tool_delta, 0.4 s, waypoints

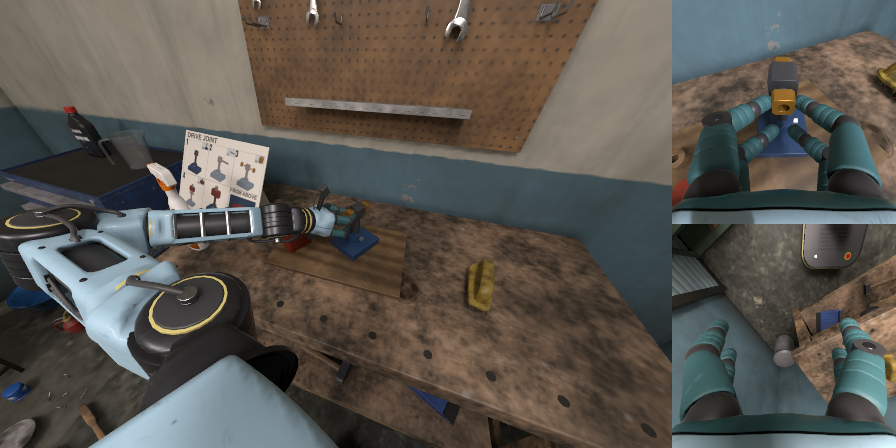R 423 199 -218, 0 100 0, -63 0 78, 112, tips 19 -66 131, 19 66 131, -19 66 131, -19 -66 131. L 26 379 502, 69 42 58, 65 -2 -76, 20, tips 18 17 131, 19 -19 130, -19 -13 130, -19 12 129. Base. Head 51 38. Camera 515, 0 62 79, 100 0 0

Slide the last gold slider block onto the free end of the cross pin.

R500500500 L502500503500500500485t500497499i500505498m500500500r500500500 B500500500
